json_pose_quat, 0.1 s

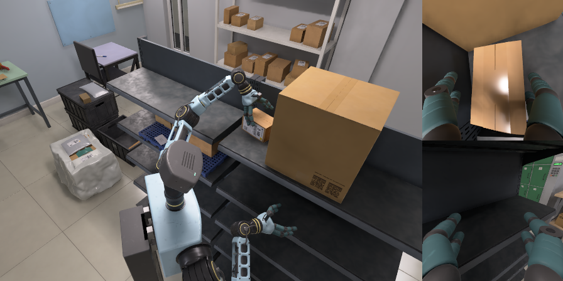R 506 -45 157, 97 5 -22, 5 -100 -4, 104, tips 18 -60 131, 19 60 132, -19 60 132, -19 -60 131. L 552 365 426, 44 -36 -83, -88 -35 -31, 112, tips 18 66 131, 19 -66 131, -19 -66 131, -19 66 131. Base. Camera -10 -549 1161, 25 72 -65, 95 -32 1
{"right": {"position": [0.506, -0.045, 0.157], "rotation": [0.030, -0.780, -0.005, -0.626], "gripper": 0.104, "thumb": [0.018, -0.060, 0.131], "index": [0.019, 0.060, 0.132], "middle": [-0.019, 0.060, 0.132], "ring": [-0.019, -0.060, 0.131]}, "left": {"position": [0.552, 0.365, 0.426], "rotation": [0.015, 0.767, -0.569, 0.295], "gripper": 0.112, "thumb": [0.018, 0.066, 0.131], "index": [0.019, -0.066, 0.131], "middle": [-0.019, -0.066, 0.131], "ring": [-0.019, 0.066, 0.131]}, "base": [0.000, 0.000, 0.000]}

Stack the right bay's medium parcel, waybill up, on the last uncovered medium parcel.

{"left": {"position": [0.553, 0.359, 0.391], "rotation": [0.018, 0.767, -0.569, 0.296], "gripper": 0.109, "thumb": [0.018, 0.060, 0.131], "index": [0.019, -0.060, 0.131], "middle": [-0.019, -0.060, 0.131], "ring": [-0.019, 0.060, 0.131]}}
